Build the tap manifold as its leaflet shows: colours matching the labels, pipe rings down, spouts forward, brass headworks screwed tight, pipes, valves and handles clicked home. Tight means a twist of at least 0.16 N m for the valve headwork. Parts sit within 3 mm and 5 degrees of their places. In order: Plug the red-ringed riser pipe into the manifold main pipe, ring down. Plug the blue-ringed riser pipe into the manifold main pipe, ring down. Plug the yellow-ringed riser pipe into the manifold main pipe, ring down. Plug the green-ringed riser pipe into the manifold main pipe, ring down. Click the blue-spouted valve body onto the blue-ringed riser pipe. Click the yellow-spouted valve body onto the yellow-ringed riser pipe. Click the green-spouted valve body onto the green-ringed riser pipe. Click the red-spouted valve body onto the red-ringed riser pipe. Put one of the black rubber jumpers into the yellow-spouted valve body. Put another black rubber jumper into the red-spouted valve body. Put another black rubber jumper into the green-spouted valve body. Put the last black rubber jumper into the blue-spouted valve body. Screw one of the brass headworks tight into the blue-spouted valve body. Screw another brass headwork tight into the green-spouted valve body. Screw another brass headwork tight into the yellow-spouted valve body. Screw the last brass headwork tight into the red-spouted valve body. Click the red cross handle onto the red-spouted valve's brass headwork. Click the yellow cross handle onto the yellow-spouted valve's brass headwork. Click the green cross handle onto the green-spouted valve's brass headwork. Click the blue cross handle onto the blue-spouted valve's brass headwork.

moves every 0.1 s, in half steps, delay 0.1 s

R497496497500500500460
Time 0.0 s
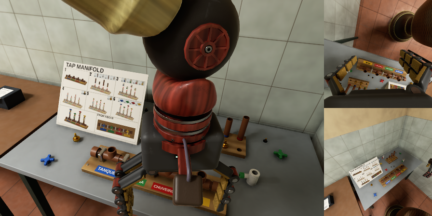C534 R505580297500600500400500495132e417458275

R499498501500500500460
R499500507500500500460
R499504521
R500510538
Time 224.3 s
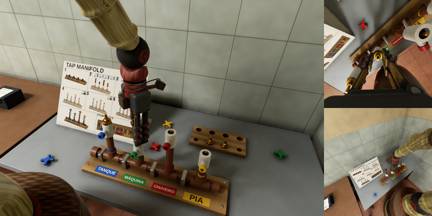C534 R481613376500600500555500416027e438463325

hold
hold
hold
hold
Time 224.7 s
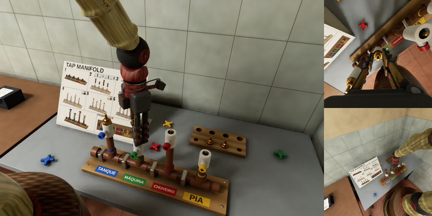C534 R481613376500600500555500416026e438463325

hold
R498498496500526500500
R498498496500556500500
R500498497500588500500
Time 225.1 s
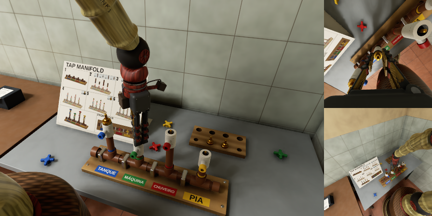C534 R481613376500600500538500408026e438463325

R499498499500608500500
R499498499500620500500
R499498499500622500500
R499498499500622500500
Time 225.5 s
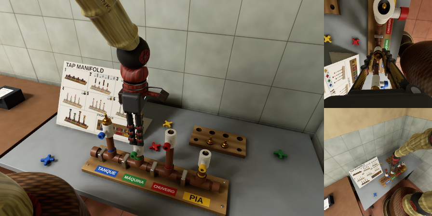C534 R481613376500600500459500409026e439463325

R499498499500622500500
R499498499500622500500
R500498500500622500500
R500498500499622499500
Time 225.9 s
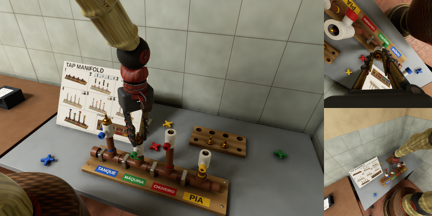C534 R481613376500600500404500472026e439463325

R500498500499622499500
R501498501499620499500
R501498501501620499500
R501498501501622499500
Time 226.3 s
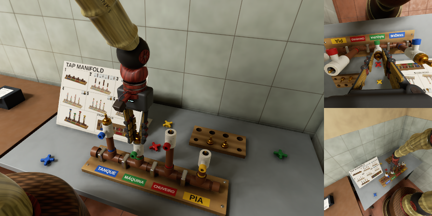C534 R480613376499600500417500555026e439463325

R503498500501622499500
R503498500500622497500
R503498500500622497500
R503498500499622499500
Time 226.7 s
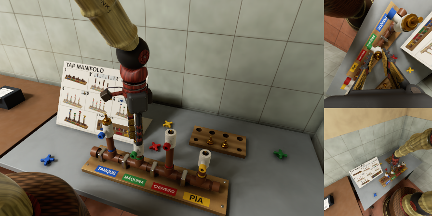C534 R480613376500600500489500599026e439463325

R504498498499622499500
R504498498499622499500
R504498498499622499500
R503498497499622499500
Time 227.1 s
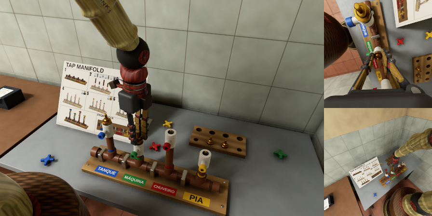C534 R480613376499600501569500573026e439463325

R503498497499620499500
R503498497499620499500
R501498496497618500500
R501498496497600500500
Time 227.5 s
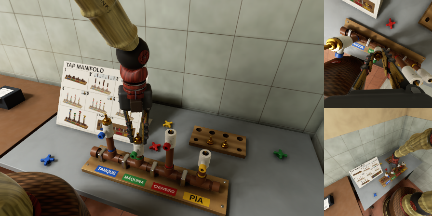C534 R480613377500600501600500495026e439463325

R501498496499576499514
R501498496500542500500
R501498496500516500500
hold
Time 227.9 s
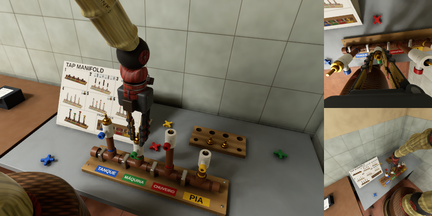C534 R481613376500600501592500460028e439463325

hold
R499496499
hold
hold
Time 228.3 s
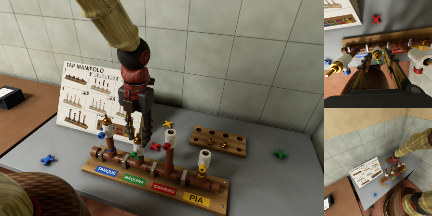C534 R481613376500600500592500460040e439463325

R497496497500496500500
R497496497500474500500
R499496499500446500500
R499498499500414500500
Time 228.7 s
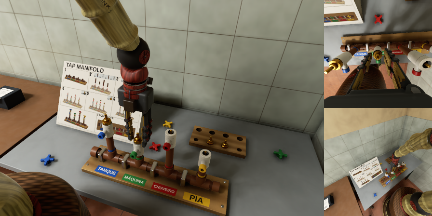C534 R481613376500600500598500478040e439463325

R499498499500392500500
R499498499501380501500
R500496497501378501500
R498496496500378500500
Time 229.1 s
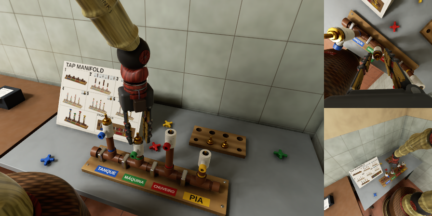C534 R481613376500600500583500556040e439463325

R498496496500378500500
R497496497500378500500
R499496499501380501500
R499498499501380501500
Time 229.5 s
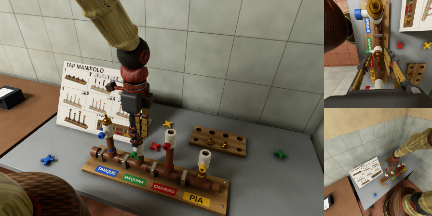C534 R481613376500600500510500599040e439463325

R499498499500378500500
R499498499500378500500
R499496499500378500500
R498496496501378501500
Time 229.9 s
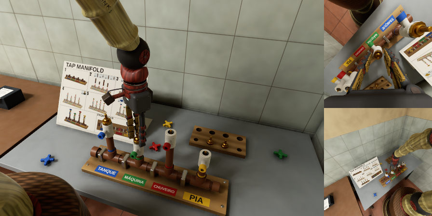C534 R481613376500600500431500572040e439463325

R497496497501378501500
R499496499500380500500
R499498499501380499500
R499498499500378500500
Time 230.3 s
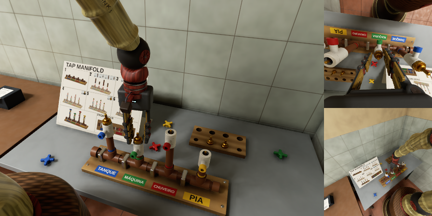C534 R481613376500600500400500494040e439463325

R498498496500378500500
R499496499501378501500
R499496499501380501500
R499496499500380500500
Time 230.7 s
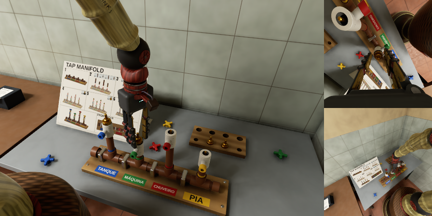C534 R481613376500600500440500420040e439463325

R497496497500378500500
R497496497501378501500
R499498499501382501500
R500498497503400500500
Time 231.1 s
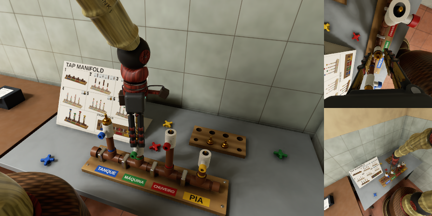C534 R481613376499600500522500403040e439463325

R500498497501424499460
R497496497500458500500
hold
R499496499500498500500
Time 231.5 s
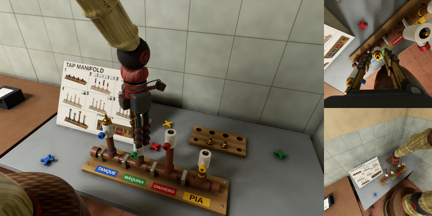C534 R481613376500600500555500416040e439463325

hold
hold
hold
hold
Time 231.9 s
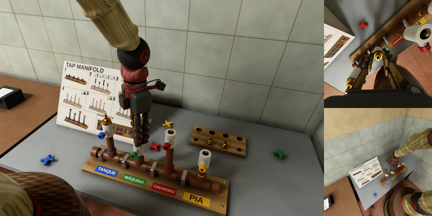C534 R481613377500600500555500417028e439463325

hold
hold
hold
hold
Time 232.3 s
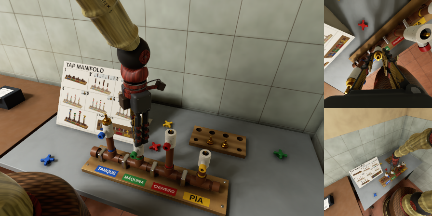C534 R481613377500600500555500417027e439463325

R498496496500528500500
R498498496500558500500
R498498496500588500500
R498498496499608499500
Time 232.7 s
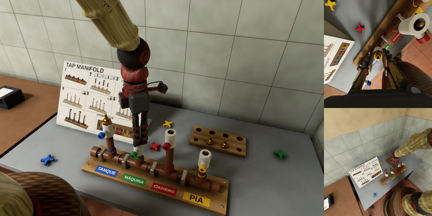C534 R481613376500600500522500403027e439463325

R498498496499620499500
R499498499500622500500
R499498499500622500500
R499498499499622499500
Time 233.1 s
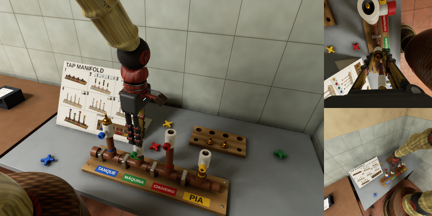C534 R481613376500600500441500420027e439463325

R499498499499622499500
R499498499500622500500
R500498500500622500500
R500498500500622500500
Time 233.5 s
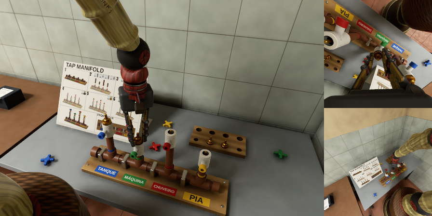C534 R481613376500600500400499494027e439463325

R499498501500622497500
R500498500500622497500
R501498501501622499500
R501498501501622499500
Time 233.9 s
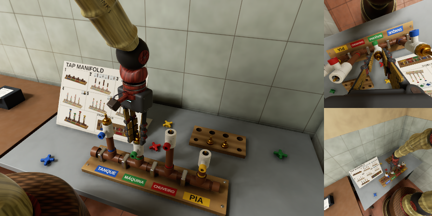C534 R480613376500600500431500572026e439463325

R501498501501622499500
R503498500501622499500
R503498500501622499500
R503498500499622499500
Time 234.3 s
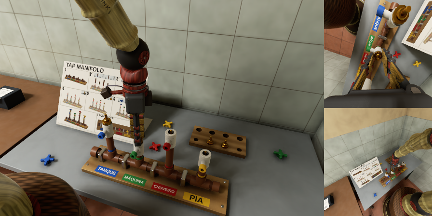C534 R480613376499600500511500599026e439463325

R503498500499622499500
R504498498499622499500
R504498498500620497500
R503498497499620499500
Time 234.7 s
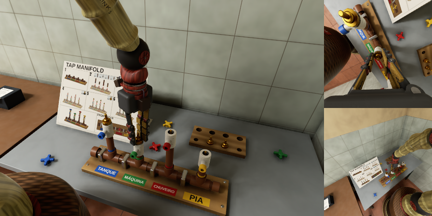C534 R480614376499600500583500556026e439463326

R503498497499622499500
R503498497499620499500
R503496497499600499500
R501496496499576499514
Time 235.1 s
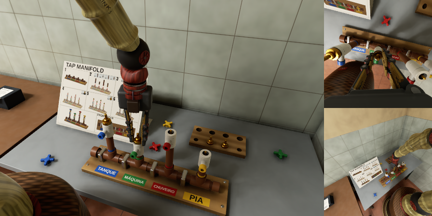C534 R480614377499600500598501478026e439463326

R501496496499542499500
hold
hold
R500498497500500500500
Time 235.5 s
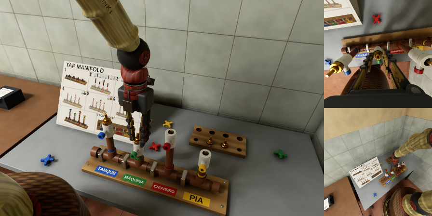C534 R481614376500600500592500460038e439463325

R499498499
hold
hold
R499496499501496499500
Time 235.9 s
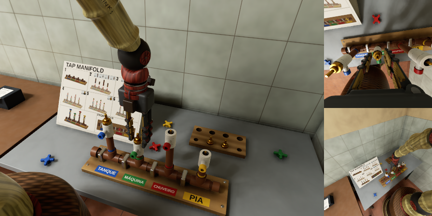C534 R481614376499600500592500460041e439463326

R499496499501474499500
R497496497500444500500
R497498497500412500500
R499498499500392500500
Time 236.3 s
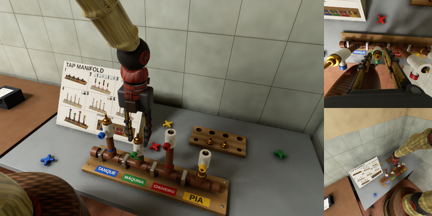C534 R481614376500600500600500495041e439463325

R499498499500382500500
R499496499501378501500
R497496497501376501500
R498496496500378500500
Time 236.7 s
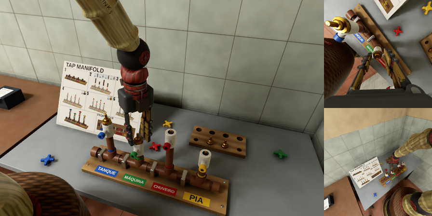C534 R481614376500600500568500573041e439463326

R500496497500378500500
R499496499500378500500
R499498499501378501500
R497498497501378501500
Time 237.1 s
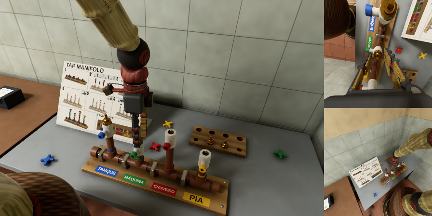C534 R481614376500600500488500599041e439463326

R500498497500378500500
R500496497500378500500
R499496499500378500500
R499496499501378501500
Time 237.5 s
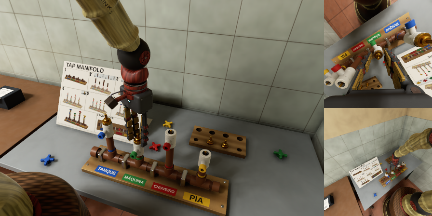C534 R481614376500600500416500554041e439463326

R497498497501376501500
R497498497500376500500
R497496497501378499500
R499496499501382499500
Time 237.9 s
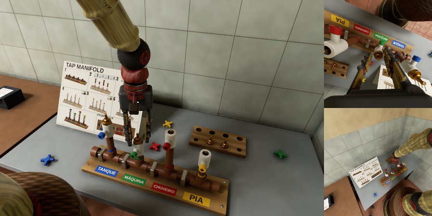C534 R481614376500600500405500470041e439463326

R499496499501400501500
R499498499500424500460
R499498499500458500500
R497496497500484500500
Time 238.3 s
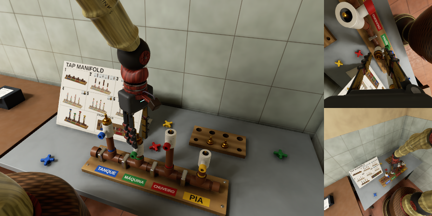C534 R481614376500600500435500424041e439463326

hold
R500496497
hold
hold
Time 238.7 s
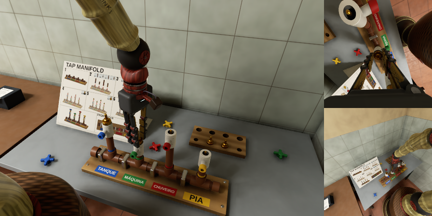C534 R481614376500600500436500423028e439463326

hold
hold
hold
hold
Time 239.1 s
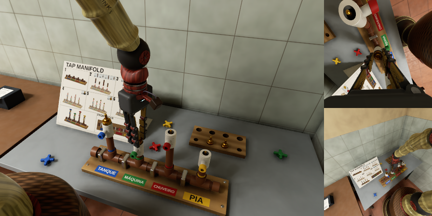C534 R481614376500600500436499423027e439463326

hold
R500498500501526499500
R500498500501554499500
R500498500500584500500
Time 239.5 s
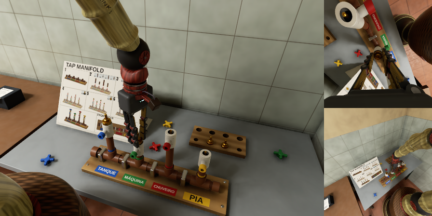C534 R481614376500600500423500436026e439463326

R500498500500604500500
R500498500501614499500
R500498500500616497500
R501498499499616499500
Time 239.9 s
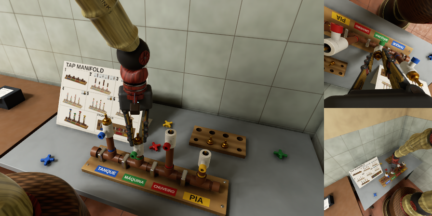C534 R480614376500600500400500507026e439463326

R501498499500616500500
R501498499501616499500
R501498499500618497500
R503498500499618499500
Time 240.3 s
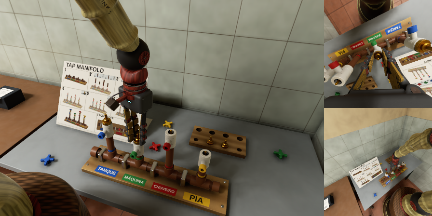C534 R480614376500600500437500578026e439463325

R503498500499616499500
R501498499499616499500
R501498499499614499500
R503498497499604499500
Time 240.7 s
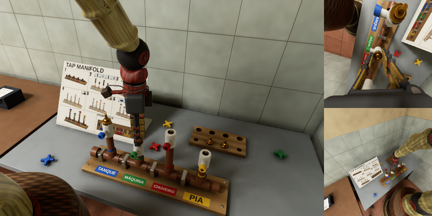C534 R480614376499600500514500599026e439463326

R503498497499588499500
R503498497499572499500
R503498497499558499500
R503498497499546499500
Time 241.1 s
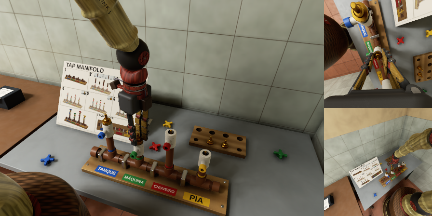C534 R480614376500600501562500579026e439463325

R503498497499536499500
hold
R503498497500510500500
hold
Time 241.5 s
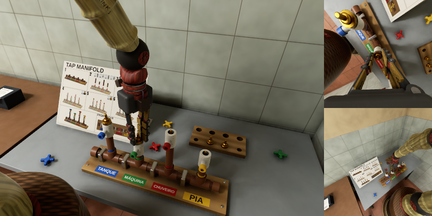C534 R480614376500600501573500569026e439463325

hold
R500498497500500500500
hold
hold
hold
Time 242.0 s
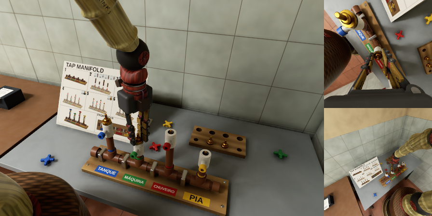C534 R480614376500600501573500569026e439463325

R499498499500500500500
hold
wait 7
R499498499500500500515
R500498497500502500500
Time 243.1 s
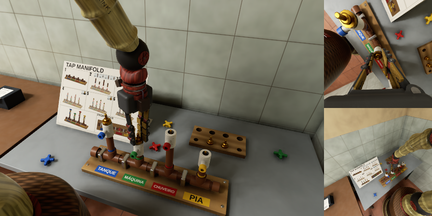C534 R480614376500600500573500569026e439463325

R501498499500504500500
hold
hold
R500496497
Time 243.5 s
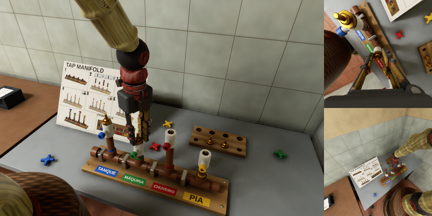C534 R481614377500600500574500568036e439463326

hold
hold
hold
hold
hold
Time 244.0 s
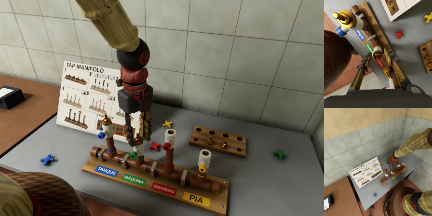C534 R481614376500600500574500567042e439463325

hold
R497498497
hold
hold
R497496497
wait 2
R499492499
R499486499
R499468499
